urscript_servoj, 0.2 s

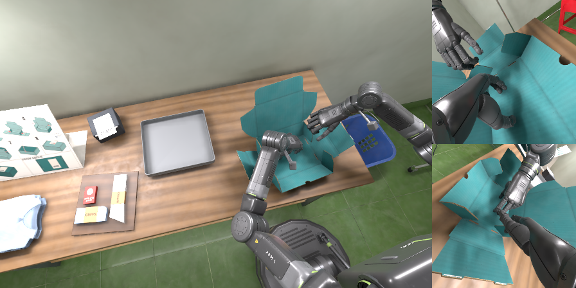R joints 60 33 -45 89 73 -87 -39, 519 -158 85, 4 -18 -98, 20 96 -17, 0, tips 64 96 79, 24 80 105, 3 85 110, -14 78 106, -31 69 91. L joints 52 17 -47 82 70 -77 -43, 496 6 17, 1 -1 -100, -7 100 -1, 63, tips 16 -6 124, 24 -85 126, 6 -84 125, -10 -41 64, -22 -40 58. Torso joints 255. Base. Camera 245 412 910, 41 -14 -90, -36 -93 -3
servoj([1.0410, 0.5782, -0.7875, 1.5475, 1.2797, -1.5200, -0.6839]) # right
rq_move(255) # right
set_thumb([0.064, 0.096, 0.079]) # right
set_index([0.024, 0.080, 0.105]) # right
set_middle([0.003, 0.085, 0.110]) # right
set_ring([-0.014, 0.078, 0.106]) # right
set_little([-0.031, 0.069, 0.091]) # right
servoj([0.9094, 0.2928, -0.8257, 1.4259, 1.2156, -1.3433, -0.7438]) # left
rq_move(88) # left
set_thumb([0.016, -0.006, 0.124]) # left
set_index([0.024, -0.085, 0.126]) # left
set_middle([0.006, -0.084, 0.125]) # left
set_ring([-0.010, -0.041, 0.064]) # left
set_little([-0.022, -0.040, 0.058]) # left
set_torso([0.255])
set_base([0.000, 0.000, 0.0000])

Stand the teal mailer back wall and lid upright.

servoj([0.9805, 0.6282, -0.8246, 1.7188, 1.1620, -1.4798, -0.6054]) # right
set_thumb([0.064, 0.096, 0.080]) # right
set_index([0.023, 0.081, 0.105]) # right
set_middle([0.005, 0.084, 0.111]) # right
servoj([0.8921, 0.2925, -0.8354, 1.4093, 1.2041, -1.3281, -0.7606]) # left
rq_move(94) # left
set_thumb([0.016, -0.009, 0.124]) # left
set_index([0.024, -0.084, 0.125]) # left
set_middle([0.006, -0.085, 0.126]) # left
set_little([-0.021, -0.040, 0.059]) # left
set_torso([0.254])
